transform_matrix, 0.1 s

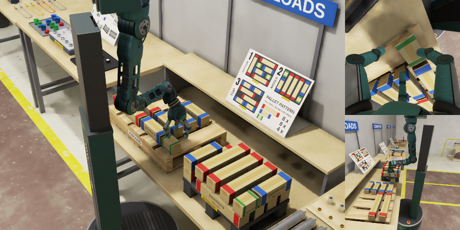R 276 45 203, -2 -3 -100, -68 74 -1, 78, tips 0 -52 153, 39 22 152, -39 22 152. Base. Camera -315 -1627 1520, 27 78 -56, 95 -33 -1
matrix: -0.737 -0.676 -0.025 0.276 -0.675 0.737 -0.031 0.045 0.039 -0.006 -0.999 0.203; gripper: 0.078; thumb: 0.000 -0.052 0.153; index: 0.039 0.022 0.152; middle: -0.039 0.022 0.152
base: 0.000 0.000 0.000

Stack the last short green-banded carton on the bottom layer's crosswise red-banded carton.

matrix: -0.698 -0.716 -0.010 0.265 -0.716 0.698 -0.004 0.054 0.010 0.005 -1.000 0.193
base: 0.000 0.000 -0.001
